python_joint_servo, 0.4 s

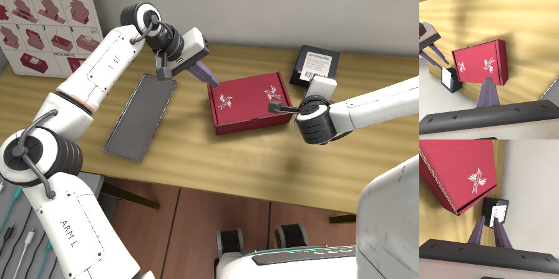R joints 117 15 -126 115 -122 85 41, 543 -150 96, 72 -36 -60, 54 -27 80, 26. L joints 101 35 -98 69 -57 73 33, 583 128 126, 4 -50 -87, -6 86 -50, 0. Torso joints 270. Base. Camera 185 133 643, 39 4 -92, -8 -99 -8
right.servo_j([2.035, 0.254, -2.202, 2.004, -2.137, 1.488, 0.721])
right.gripper.move(0.026)
left.servo_j([1.755, 0.613, -1.717, 1.196, -0.988, 1.279, 0.583])
left.gripper.move(0.000)
torso.move(0.270)
base.move(0.000, 0.000, 0.000)

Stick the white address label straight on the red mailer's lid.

right.servo_j([2.009, 0.301, -2.241, 1.900, -2.189, 1.395, 0.629])
